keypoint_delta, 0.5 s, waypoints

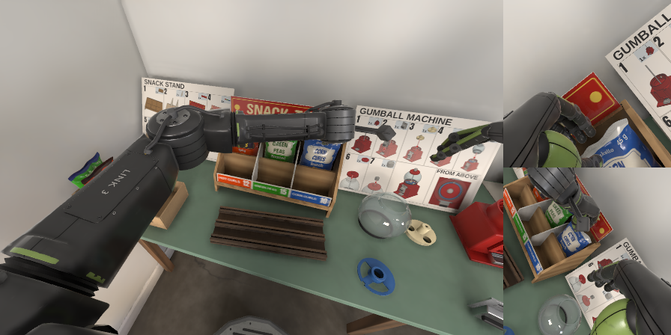R 371 245 218, -2 100 0, -31 0 95, 96, tips 15 -12 123, 21 106 124, 4 106 125, -13 107 122, -28 104 102. L 225 352 484, 10 93 36, -26 37 -89, 22, tips 15 -28 125, 21 -66 125, 4 -66 126, -12 -66 122, -28 -68 109. Base. Head 9 45. Camera 582, 0 71 70, 100 0 0

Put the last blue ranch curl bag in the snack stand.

R500500500 L497472487501499505499503497t500500500i500500501m500501500r500500500l500500500 B500500500
